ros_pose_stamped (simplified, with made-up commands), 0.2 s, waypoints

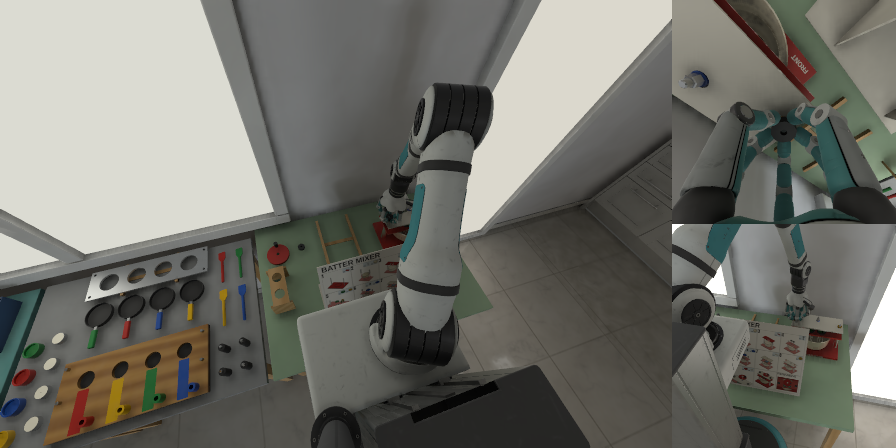R 514 -213 976, 0 0 -100, 17 99 0, 26, tips 0 -21 146, 20 -7 146, 12 16 146, -12 17 146, -20 -6 146. Base. Camera 12 165 1794, 54 -16 -83, -28 -96 0
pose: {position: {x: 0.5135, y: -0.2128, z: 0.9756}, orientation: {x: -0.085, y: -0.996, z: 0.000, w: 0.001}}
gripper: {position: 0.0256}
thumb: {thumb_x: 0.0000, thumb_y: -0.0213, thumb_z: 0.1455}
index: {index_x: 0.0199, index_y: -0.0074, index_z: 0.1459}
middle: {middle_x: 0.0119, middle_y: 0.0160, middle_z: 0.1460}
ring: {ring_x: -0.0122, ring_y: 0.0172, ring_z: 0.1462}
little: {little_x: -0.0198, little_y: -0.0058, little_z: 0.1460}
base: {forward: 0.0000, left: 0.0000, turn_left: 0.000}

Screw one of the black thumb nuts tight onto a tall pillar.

pose: {position: {x: 0.5136, y: -0.2125, z: 0.9767}, orientation: {x: -0.311, y: -0.950, z: 0.000, w: 0.002}}
gripper: {position: 0.0106}
thumb: {thumb_x: 0.0000, thumb_y: -0.0129, thumb_z: 0.1421}
index: {index_x: 0.0070, index_y: -0.0017, index_z: 0.1388}
middle: {middle_x: 0.0039, middle_y: 0.0060, middle_z: 0.1400}
ring: {ring_x: -0.0044, ring_y: 0.0053, ring_z: 0.1389}
little: {little_x: -0.0067, little_y: -0.0021, little_z: 0.1389}
